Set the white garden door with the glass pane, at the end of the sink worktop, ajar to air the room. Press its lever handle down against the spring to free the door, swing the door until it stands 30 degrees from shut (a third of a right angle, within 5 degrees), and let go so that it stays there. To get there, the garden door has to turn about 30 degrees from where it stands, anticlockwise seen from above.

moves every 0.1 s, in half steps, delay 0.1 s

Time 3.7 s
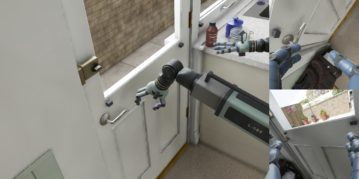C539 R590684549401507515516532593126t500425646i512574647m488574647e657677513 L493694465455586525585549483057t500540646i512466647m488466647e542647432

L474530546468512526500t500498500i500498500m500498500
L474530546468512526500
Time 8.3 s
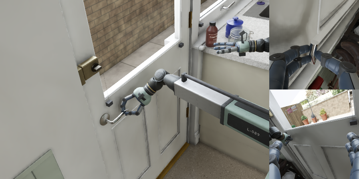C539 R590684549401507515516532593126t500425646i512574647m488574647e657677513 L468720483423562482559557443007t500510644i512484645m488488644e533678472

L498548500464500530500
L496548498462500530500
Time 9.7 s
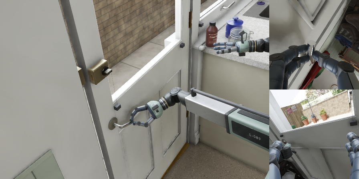C539 R590684549401507515516532593126t500425646i512574647m488574647e657677513 L481730473414527458550549429006t500505642i512480646m488484645e549706476

L608494447514480488500
L616488447520478486500
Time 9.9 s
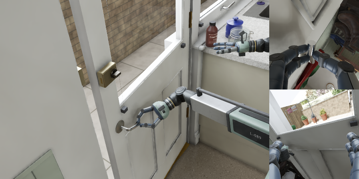C539 R590684549401507515516532593126t500425646i512574647m488574647e657677513 L488729470416530455554550432006t500505642i512480646m488484645e552704475

L622486449524476486500
L626482453528476486500
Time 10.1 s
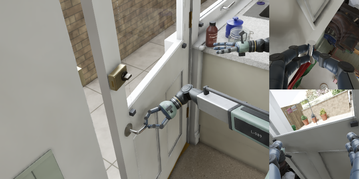C539 R590684549401507515516532593126t500425646i512574647m488574647e657677513 L500728464421537451561553441006t500505642i512481646m488484645e562698470

L628478457530478484500
L626476461530478484500t500489494
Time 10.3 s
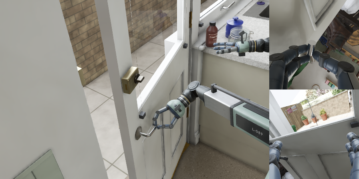C539 R590684549401507515516532593126t500425646i512574647m488574647e657677513 L508726462424542450565554447006t500505642i512481646m488484645e565695469

L624476465532478486500
L620478469532478488500
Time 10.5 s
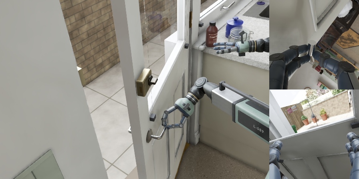C539 R590684549401507515516532593126t500425646i512574647m488574647e657677513 L521723458431552450572556459006t500506643i512481646m488485645e575687463

L614478471530480488500
L604480477528482490500
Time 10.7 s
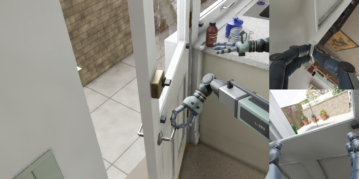C539 R590684549401507515516532593126t500425646i512574647m488574647e657677513 L528722456434557451575557466006t500506643i512482646m488485645e579684462

L596482479524484492500
L582488485520486494500
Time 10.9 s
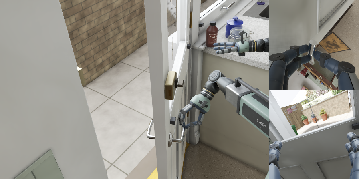C539 R590684549401507515516532593126t500425646i512574647m488574647e657677513 L539720454439563452578558476006t500507643i512482646m488486645e587678457

L570492488514488496500
L552494492510490498500
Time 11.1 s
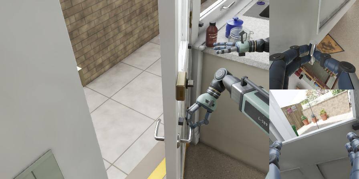C539 R590684549401507515516532593126t500425646i512574647m488574647e657677513 L545719453442566453580558482006t500508643i512484646m488487645e591676455

L538496494506492498500i500518492m500512495
L522498496
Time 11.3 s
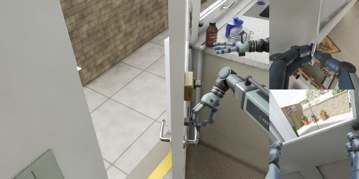C539 R590684549401507515516532593126t500425646i512574647m488574647e657677513 L549718452443568453580557485006t500510644i512485645m488488644e593675454

Lt500483492
hold
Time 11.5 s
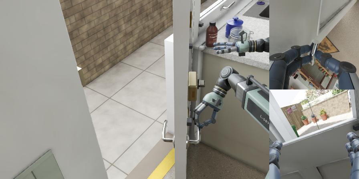C539 R590684549401507515516532593126t500425646i512574647m488574647e657677513 L550718452444568453581557486006t500510644i512485645m488488644e594675454

hold
L502500500t500490496i500510496m500506497
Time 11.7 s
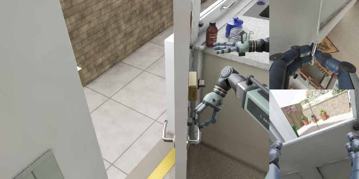C539 R590684549401507515516532593126t500425646i512574647m488574647e657677513 L550718452444568453581557486006t500509644i512485645m488488644e594675454

L506496502t500498499i500502499m500501499
L512490508t500502500i500498500m500498500
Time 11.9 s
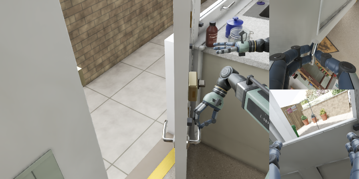C539 R590684549401507515516532593126t500425646i512574647m488574647e657677513 L550718452444568453581557486006t500510644i512485645m488488644e594675454

L522480518502502500500t500504500i500496500m500495501
L538466534506506498500t500513501i500491501m500490502
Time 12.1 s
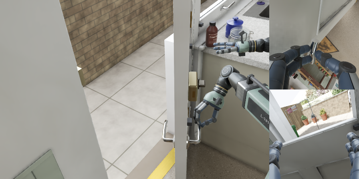C539 R590684549401507515516532593126t500425646i512574647m488574647e657677513 L552717454444568453581557486009t500511644i512484645m488487644e595673455

L552450546510508498500t500524501i500479501m500478502
L560440556514510498500t500522501i500483501m500481502
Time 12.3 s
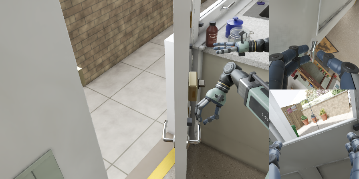C539 R590684549401507515516532593126t500425646i512574647m488574647e657677513 L554714456443569455581557486020t500517645i512479645m488482645e596672456

L562434562514510498500i500489501
L560438558514510498500
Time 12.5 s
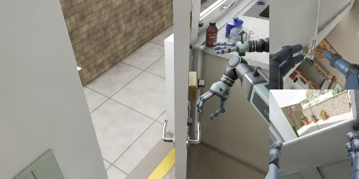C539 R590684549401507515516532593126t500425646i512574647m488574647e657677513 L559709461442571460581557486048t500532645i512467646m488469646e600667458

L552444552512508498500m500497500
L540458538510506498500i500499500
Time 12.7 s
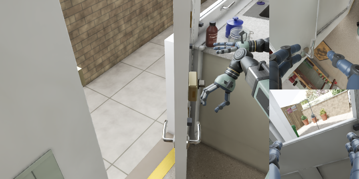C539 R590684549401507515516532593126t500425646i512574647m488574647e657677513 L565702468442574466581557486053t500536645i512465647m488466647e607659462

L526472526t500501500
L514486514504502500500
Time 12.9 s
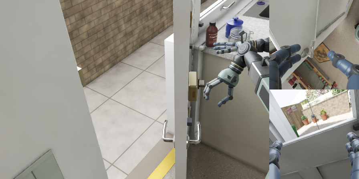C539 R590684549401507515516532593126t500425646i512574647m488574647e657677513 L568700470442575468581557486054t500536645i512465647m488465646e608658463

hold
hold
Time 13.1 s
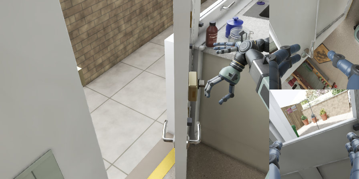C539 R590684549401507515516532593126t500425646i512574647m488574647e657677513 L569698472442575469581557486055t500536645i512464647m488465646e609656464

L502500498
hold
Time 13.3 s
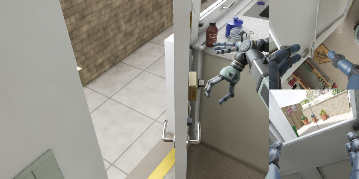C539 R590684549401507515516532593126t500425646i512574647m488574647e657677513 L569698472442575469581557486055t500536645i512464647m488465646e609656464

hold
hold
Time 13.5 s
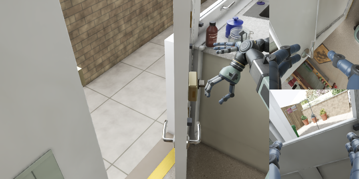C539 R590684549401507515516532593126t500425646i512574647m488574647e657677513 L569698472441575469581557486055t500536645i512464647m488465646e609656464

hold
hold
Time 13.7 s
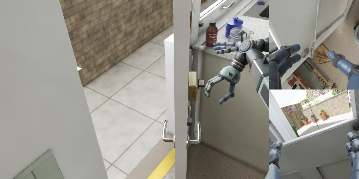C539 R590684549401507515516532593126t500425646i512574647m488574647e657677513 L569698472441575469581557486055t500536645i512464647m488465646e609656464

hold
hold
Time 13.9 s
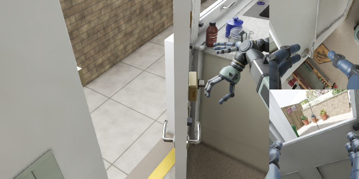C539 R590684549401507515516532593126t500425646i512574647m488574647e657677513 L569698472441575469581557486055t500536645i512464647m488465646e609656464

hold
hold
